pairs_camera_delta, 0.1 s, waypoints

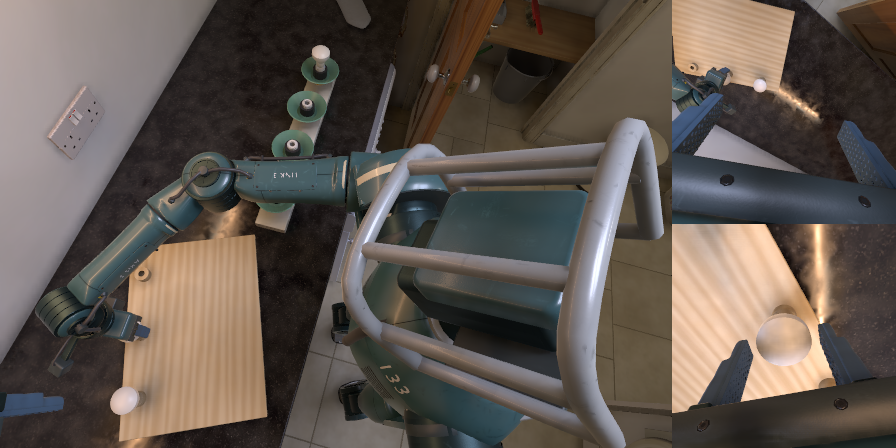R -433 218 769, -6 39 92, -98 -18 1, 64. L -235 206 285, -7 39 92, 13 92 -38, 110. Base. Camera 903, 7 -39 -92

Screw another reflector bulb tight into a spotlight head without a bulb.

R: position x=+0 y=+5 z=+11 rotation rx=+0.0 ry=+0.1 rz=+0.4 | L: position x=+0 y=+0 z=+0 | base forward=+0 left=+0 turn_left=+0.0
